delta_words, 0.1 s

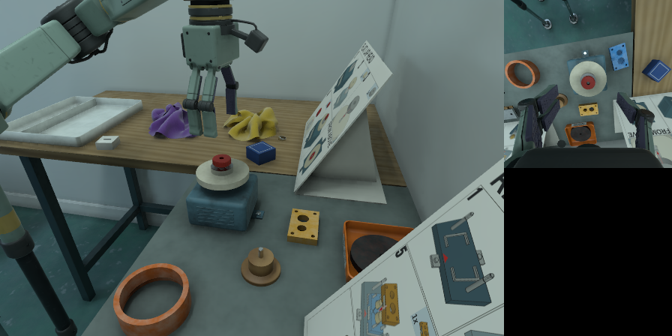R -60 185 495, 0 100 0, 37 0 93, 95. Base. Camera 1185, -1 50 87, 100 1 0

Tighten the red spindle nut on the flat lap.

R up 1 tipaway 0 open 5
